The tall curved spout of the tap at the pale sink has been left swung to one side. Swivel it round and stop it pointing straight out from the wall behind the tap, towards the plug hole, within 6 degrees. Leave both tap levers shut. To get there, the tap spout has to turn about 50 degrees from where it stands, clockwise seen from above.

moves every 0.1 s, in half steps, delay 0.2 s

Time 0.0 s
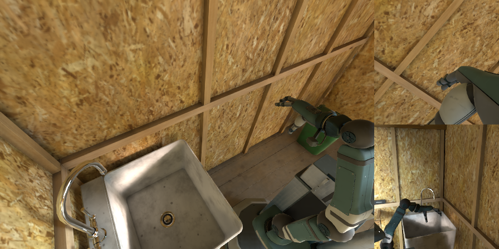C548 R589623368483588545477452585096t515488623i521606624m504606625e620672286

hold
R500498500
R500492500e500492500
R500482500e501482498
R500474500e501472498
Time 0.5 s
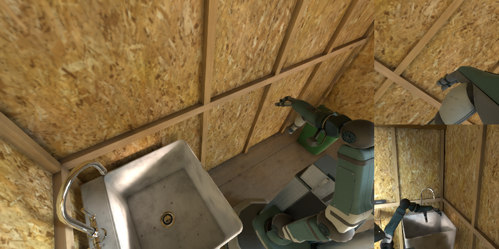C548 R589623368483588545477452585096t515488623i521606624m504606625e620672286

R500466500e501466498
R500458500e499460502
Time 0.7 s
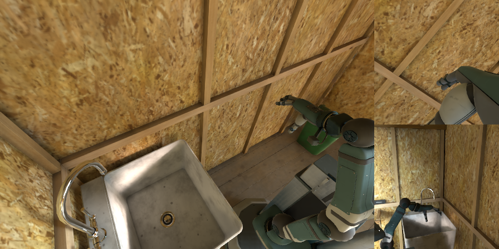C548 R589621368483588545477452585096t515488623i521606624m504606625e620670286

R499452502e496456510
R499450502e495456516
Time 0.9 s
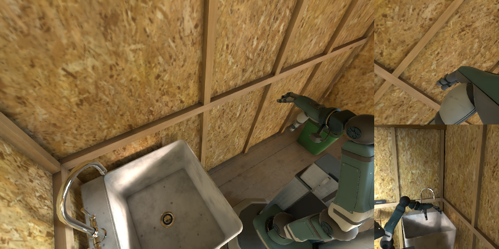C548 R589617367483588545477452585096t515488623i521606624m504606625e620666286

R500456500e498458508
R501460498e501460498
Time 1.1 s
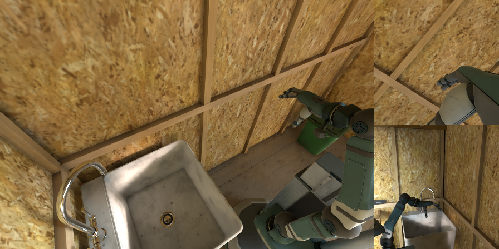C548 R589611368482588545477452585096t515488623i521606624m504606625e619661287

R500460500e501460498
R499460502e500460500
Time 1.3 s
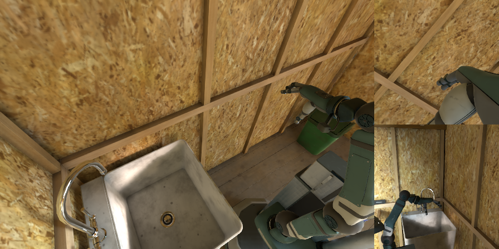C548 R589606368483588545477452585096t515488623i521606624m504606625e619656288

R500458500e499460502
R500460500e501460498
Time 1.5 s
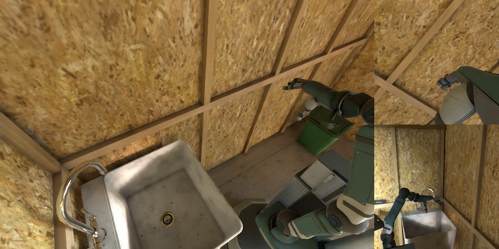C548 R589603367483588545477452585096t515488623i521606624m504606625e619652288

R500460500e500458500
R500460500e500460500
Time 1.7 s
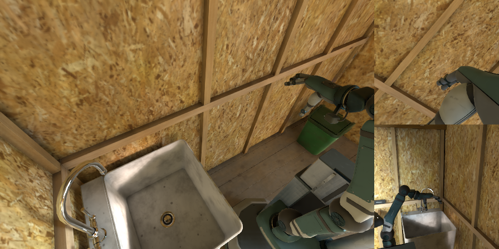C548 R589597368483588545477452585096t515488623i521606624m504606625e619647288

R500462500e501460498
R500462500e502462497
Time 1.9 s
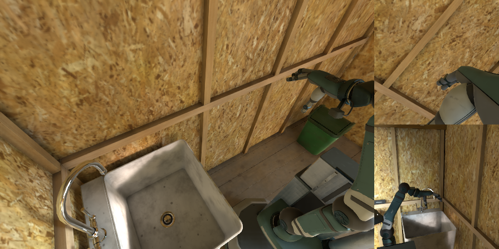C548 R589593368483588545477452585096t515488623i521606624m504606625e619643288

R500458500e500460500
R500460500e501460498
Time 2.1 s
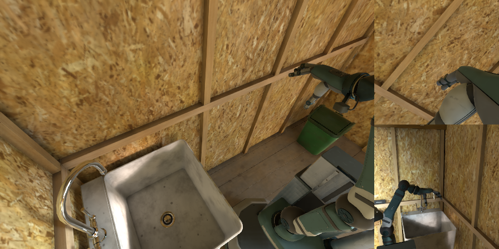C548 R589589368483588545477452585096t515488623i521606624m504606625e619639288

R499460502e500460500
R500460500e501460498
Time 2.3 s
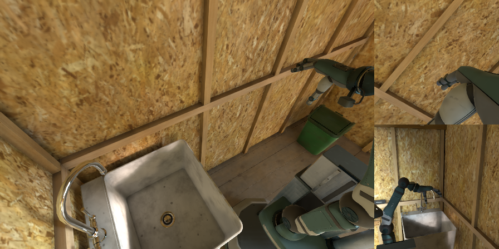C548 R589584367483588545477452585096t515488623i521606624m504606625e619634288

R500460500e501460498
R500460500e500460500
